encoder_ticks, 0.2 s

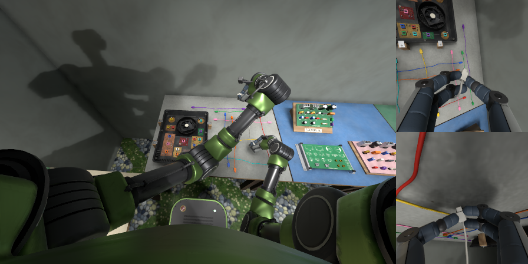R joints 25 -8 110 18 -55 -159, 511 -311 16, 34 43 -84, -78 62 0, 6, tips 0 -13 128, 12 10 131, -12 10 130. L joints -49 44 84 -45 -81 -161, 619 -180 312, 41 24 -88, 91 -22 36, 0, tips 0 11 147, 12 -9 144, -12 3 138. Torso joints 601. Base. Camera 101 2 792, 52 4 -85, 6 -100 0
2335,1960,3303,2258,1417,244,6,0,-13,128,12,10,131,-12,10,130,1492,2549,3009,1532,1131,212,0,0,11,147,12,-9,144,-12,3,138,601,0,0,2048

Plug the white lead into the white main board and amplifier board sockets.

2334,1959,3299,2254,1423,247,0,0,-9,126,12,6,129,-12,5,128,1491,2553,3009,1532,1128,208,0,0,-9,137,12,15,130,-12,5,136,601,0,0,2048
